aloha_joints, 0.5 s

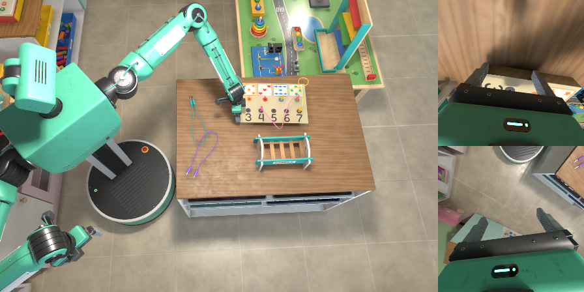R joints 97 45 -64 116 -70 115 -103, 457 -204 486, 0 0 -100, 0 100 0, 110. L joints 69 99 -111 102 75 -44 56, 319 665 40, 9 10 -99, -71 70 0, 96. Torso joints 705. Base. Camera 770 72 1491, -24 25 -94, 69 72 1
[1.203, 1.733, -1.943, 1.784, 1.307, -0.761, 0.979, 0.87, 1.698, 0.793, -1.114, 2.029, -1.222, 2.010, -1.806, 1.00, 0.705, 0.000, 0.000, 0.000]

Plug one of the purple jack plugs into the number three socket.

[1.205, 1.719, -1.935, 1.764, 1.295, -0.752, 0.986, 0.87, 1.698, 0.791, -1.115, 2.028, -1.223, 2.010, -1.806, 1.00, 0.705, 0.000, 0.000, 0.000]
